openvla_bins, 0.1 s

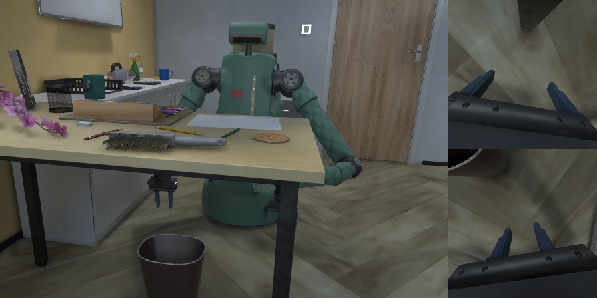R -258 242 1453, 0 96 27, -98 -5 18, 45. L 236 323 1411, -2 96 27, -98 -8 20, 110. Base. Camera 958, 2 -96 -27

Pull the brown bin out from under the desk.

128 128 128 128 128 128 105 128 128 128 128 128 128 255 128 138 130
